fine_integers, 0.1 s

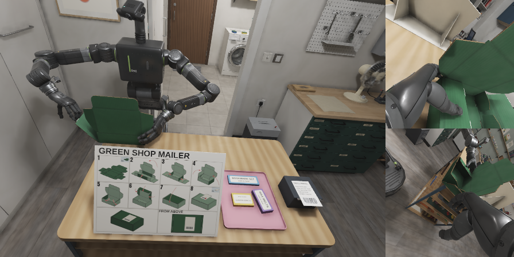R 478 -294 936, 23 -1 -97, 3 100 0, 70, tips 15 4 124, 21 89 125, 4 89 125, -12 90 121, -27 88 110. L 547 81 935, 13 -93 -34, -96 -20 18, 96, tips 15 9 123, 20 -98 126, 4 -106 126, -13 -107 122, -28 -104 102. Base. Camera 1321 270 1564, -79 8 -61, 2 99 10
47761,-29402,93608,484,29136,-44,7019,1511,392,12428,2130,8873,12492,395,8948,12511,-1232,8974,12133,-2684,8761,10959,54710,8070,93480,16707,-11933,9942,9574,1526,866,12325,2001,-9819,12640,402,-10598,12565,-1274,-10716,12167,-2805,-10424,10229,0,0,0

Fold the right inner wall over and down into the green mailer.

47609,-29375,93730,489,29138,-44,7021,1495,338,12431,2128,8892,12491,426,8905,12443,-1229,8993,12133,-2761,9061,10848,54701,8055,93451,16705,-11958,9988,9467,1233,741,12341,2102,-9971,12590,398,-10615,12563,-1297,-10664,12140,-2847,-10421,10187,15,4,4
